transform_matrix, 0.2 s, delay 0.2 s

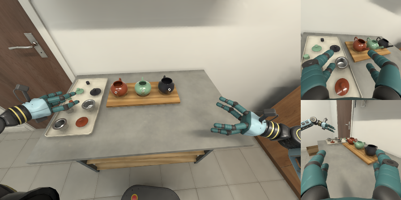R 406 -235 166, 39 92 -8, 92 -38 8, 112, tips 19 -66 131, 19 66 131, -19 66 131, -19 -66 131. L 429 396 173, 87 -32 -37, -23 -93 27, 78, tips 19 46 131, 19 -48 132, -19 -48 132, -19 47 132. Base. Camera 129 7 530, 67 6 -74, 9 -100 0
right matrix: -0.039 0.920 0.390 0.406 0.103 -0.385 0.917 -0.235 0.994 0.076 -0.080 0.166; gripper: 0.112; thumb: 0.019 -0.066 0.131; index: 0.019 0.066 0.131; middle: -0.019 0.066 0.131; ring: -0.019 -0.066 0.131
left matrix: 0.429 -0.232 0.873 0.429 0.151 -0.934 -0.323 0.396 0.891 0.271 -0.365 0.173; gripper: 0.078; thumb: 0.019 0.046 0.131; index: 0.019 -0.048 0.132; middle: -0.019 -0.048 0.132; ring: -0.019 0.047 0.132
base: 0.000 0.000 0.000

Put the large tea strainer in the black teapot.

right matrix: -0.039 0.920 0.390 0.406 0.103 -0.384 0.917 -0.235 0.994 0.076 -0.080 0.166
left matrix: 0.616 -0.070 0.784 0.465 0.025 -0.994 -0.109 0.388 0.787 0.087 -0.611 0.114; gripper: 0.045; thumb: 0.019 0.030 0.130; index: 0.019 -0.023 0.130; middle: -0.019 -0.023 0.130; ring: -0.019 0.023 0.130
